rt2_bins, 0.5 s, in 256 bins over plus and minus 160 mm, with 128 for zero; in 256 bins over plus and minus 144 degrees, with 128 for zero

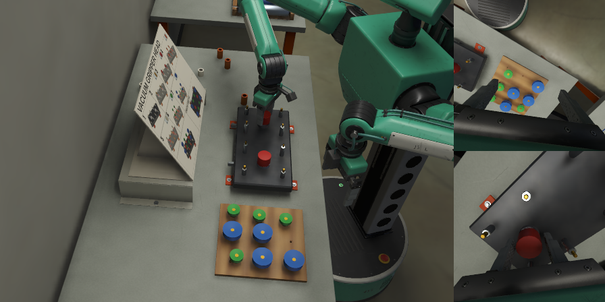R 429 -82 76, 0 0 -100, 77 64 0, 53. L 425 381 264, 0 0 -100, 0 100 0, 110. Base. Camera 945 1016 1151, -23 -65 -72, -96 28 5

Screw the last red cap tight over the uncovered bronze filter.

0 128 128 128 128 128 174 180 128 128 128 128 128 128 0 128 128 128
